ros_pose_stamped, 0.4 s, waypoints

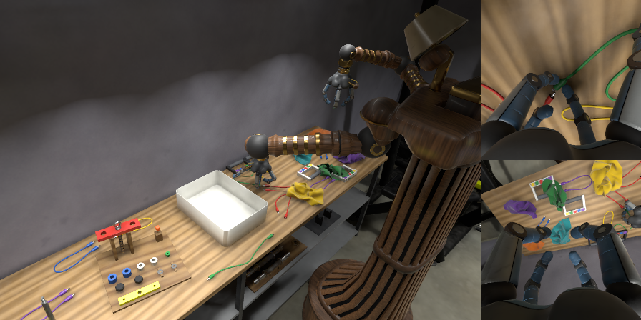R 561 -130 483, 5 -6 -100, 79 61 1, 60, tips 0 -40 179, 40 0 179, 0 39 179, -39 0 179. L 664 297 19, 0 0 -100, 77 63 0, 163, tips 0 149 154, 17 0 180, 0 -34 132, -16 0 180. Base. Camera -479 1331 1170, 66 -52 -54, -59 -81 5
right_pose: {position: {x: 0.5614, y: -0.1305, z: 0.4834}, orientation: {x: 0.440, y: 0.897, z: -0.014, w: 0.036}}
right_gripper: {position: 0.0597}
right_thumb: {thumb_x: 0.0000, thumb_y: -0.0399, thumb_z: 0.1788}
right_index: {index_x: 0.0397, index_y: 0.0002, index_z: 0.1786}
right_middle: {middle_x: -0.0002, middle_y: 0.0394, middle_z: 0.1787}
right_ring: {ring_x: -0.0394, ring_y: 0.0003, ring_z: 0.1789}
left_pose: {position: {x: 0.6637, y: 0.2973, z: 0.0193}, orientation: {x: -0.427, y: -0.904, z: -0.001, w: 0.002}}
left_gripper: {position: 0.1634}
left_thumb: {thumb_x: 0.0000, thumb_y: 0.1488, thumb_z: 0.1545}
left_index: {index_x: 0.0174, index_y: 0.0001, index_z: 0.1800}
left_middle: {middle_x: 0.0001, middle_y: -0.0342, middle_z: 0.1323}
left_ring: {ring_x: -0.0158, ring_y: 0.0001, ring_z: 0.1799}
base: {forward: 0.0000, left: 0.0000, turn_left: 0.000}

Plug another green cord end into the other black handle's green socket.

right_pose: {position: {x: 0.5611, y: -0.1305, z: 0.4836}, orientation: {x: 0.440, y: 0.897, z: -0.014, w: 0.036}}
right_gripper: {position: 0.0599}
right_thumb: {thumb_x: 0.0000, thumb_y: -0.0404, thumb_z: 0.1785}
right_index: {index_x: 0.0396, index_y: 0.0002, index_z: 0.1786}
right_middle: {middle_x: -0.0003, middle_y: 0.0391, middle_z: 0.1779}
right_ring: {ring_x: -0.0397, ring_y: 0.0003, ring_z: 0.1790}
left_pose: {position: {x: 0.6633, y: 0.2976, z: 0.0186}, orientation: {x: -0.427, y: -0.904, z: -0.001, w: 0.002}}
left_gripper: {position: 0.1636}
left_thumb: {thumb_x: 0.0000, thumb_y: 0.1489, thumb_z: 0.1544}
left_index: {index_x: 0.0143, index_y: 0.0001, index_z: 0.1804}
left_middle: {middle_x: 0.0001, middle_y: -0.0343, middle_z: 0.1322}
left_ring: {ring_x: -0.0104, ring_y: -0.0010, ring_z: 0.1792}
base: {forward: 0.0001, left: 0.0000, turn_left: 0.000}
